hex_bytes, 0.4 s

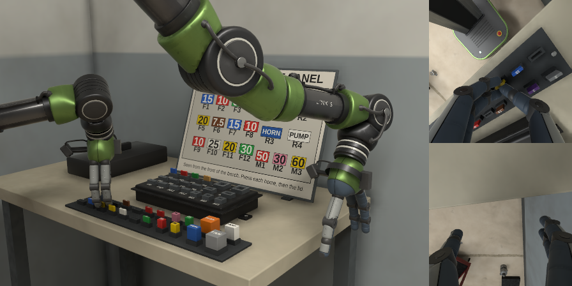R 239 371 844, 0 100 0, 66 0 75, 126, tips 0 -75 146, 12 74 147, -12 74 147. L -248 347 998, 1 99 -12, -6 12 99, 0, tips 0 7 144, 12 -8 146, -12 -4 145. Base. Camera 376, 0 22 98, 100 1 0

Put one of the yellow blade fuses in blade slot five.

8008008008008008000008008008008008008008008008007FC7F97B3800800800FFF8007EC8028008197FF8008197FD800800800
